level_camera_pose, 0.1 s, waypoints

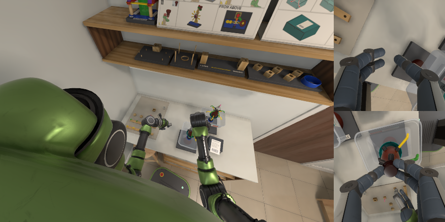R 191 725 339, 0 100 0, -43 0 -90, 15, tips 0 -16 144, 12 15 146, -12 16 146. L -7 858 405, 22 95 21, 96 -25 13, 16, tips 0 17 145, 12 -16 146, -12 -16 146. Base. Camera 1019, 0 83 55, 100 0 0
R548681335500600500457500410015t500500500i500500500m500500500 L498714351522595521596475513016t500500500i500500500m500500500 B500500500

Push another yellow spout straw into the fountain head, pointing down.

R548681335501600500457500410000t500521490i500485494m500483493 L484720353521597511587476543016 B499500500
